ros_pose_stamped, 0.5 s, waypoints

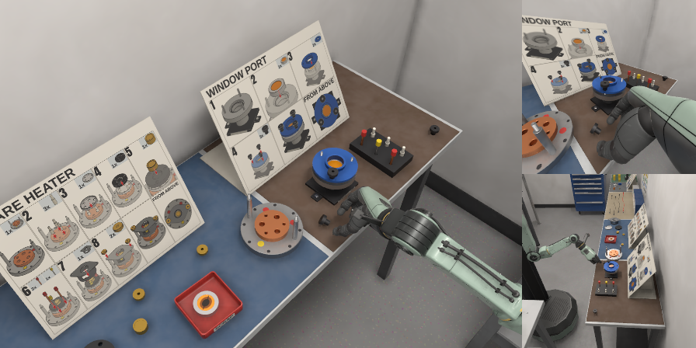R 570 170 931, 40 37 -84, 68 -74 0, 23, tips 19 27 148, 20 86 150, 8 53 89, -13 49 80. Camera 90 686 1899, 55 -34 -76, -53 -85 0
pose: {position: {x: 0.5702, y: 0.1704, z: 0.9313}, orientation: {x: -0.893, y: -0.348, z: -0.265, w: 0.102}}
gripper: {position: 0.0230}
thumb: {thumb_x: 0.0192, thumb_y: 0.0270, thumb_z: 0.1484}
index: {index_x: 0.0197, index_y: 0.0855, index_z: 0.1499}
middle: {middle_x: 0.0082, middle_y: 0.0527, middle_z: 0.0894}
ring: {ring_x: -0.0133, ring_y: 0.0489, ring_z: 0.0798}

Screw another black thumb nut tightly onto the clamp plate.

pose: {position: {x: 0.5666, y: 0.1743, z: 0.9531}, orientation: {x: -0.864, y: -0.496, z: -0.080, w: 0.044}}
gripper: {position: 0.0232}
thumb: {thumb_x: 0.0194, thumb_y: 0.0270, thumb_z: 0.1484}
index: {index_x: 0.0196, index_y: 0.0861, index_z: 0.1499}
middle: {middle_x: 0.0080, middle_y: 0.0521, middle_z: 0.0889}
ring: {ring_x: -0.0133, ring_y: 0.0489, ring_z: 0.0799}
